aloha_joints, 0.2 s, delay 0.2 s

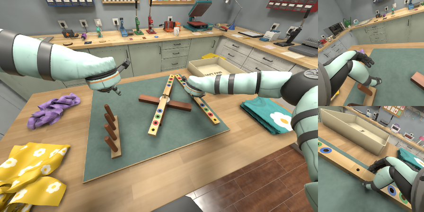R joints 99 57 -100 93 -152 97 -61, 626 -267 28, 34 9 -94, 26 -97 1, 26, tips 13 20 104, 20 58 105, 6 59 105. L joints 132 58 -112 118 -135 95 -54, 540 153 165, 36 -21 -91, -50 -87 0, 43, tips 12 -12 105, 20 -67 106, 5 -67 105. Torso joints 196. Base. Head -5 37. Camera 177 -7 455, 67 -6 -74, -8 -100 1
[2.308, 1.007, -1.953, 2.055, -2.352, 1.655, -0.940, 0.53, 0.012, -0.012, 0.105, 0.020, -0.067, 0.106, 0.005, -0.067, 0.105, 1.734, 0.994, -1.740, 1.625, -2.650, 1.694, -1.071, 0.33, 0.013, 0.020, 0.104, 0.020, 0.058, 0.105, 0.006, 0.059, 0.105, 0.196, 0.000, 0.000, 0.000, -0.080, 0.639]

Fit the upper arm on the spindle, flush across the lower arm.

[2.308, 1.008, -1.953, 2.057, -2.353, 1.655, -0.939, 0.53, 0.012, -0.012, 0.105, 0.020, -0.068, 0.106, 0.005, -0.068, 0.105, 1.759, 1.009, -1.764, 1.649, -2.639, 1.668, -1.042, 0.14, 0.017, 0.055, 0.089, 0.018, 0.040, 0.099, 0.004, 0.043, 0.098, 0.197, 0.000, 0.000, 0.000, -0.079, 0.637]
